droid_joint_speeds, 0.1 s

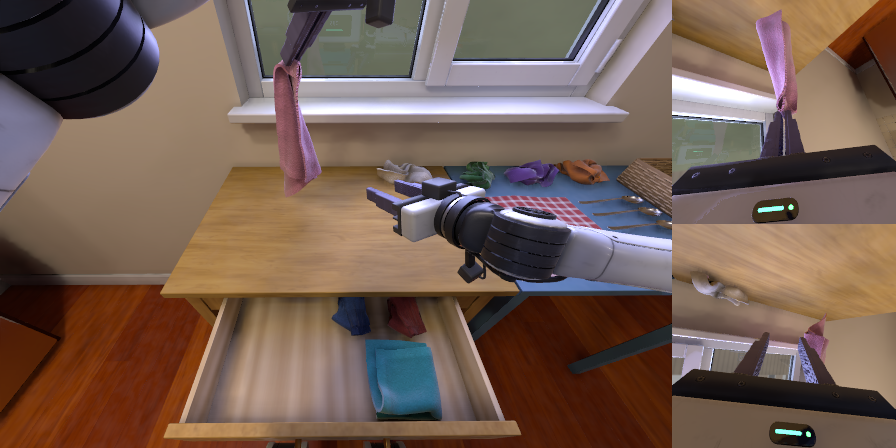R joints 75 56 -83 136 -163 61 -106, 529 -101 1002, 85 36 -38, -39 92 0, 54. L joints 119 -13 -95 35 65 -103 79, 651 78 1206, 56 51 -65, -68 74 0, 5. Torso joints 313. Base. Head 0 45. Camera 151 0 1285, 71 0 -71, 0 -100 0

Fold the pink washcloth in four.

[-1.50, -0.39, 1.57, -0.03, 0.00, 0.16, -1.11, 0.58, 0.02, -0.14, 0.00, -0.19, 0.00, 0.00, -0.06, 0.95, 0.009, 0.000, 0.000, 0.00, 0.00, 0.00]
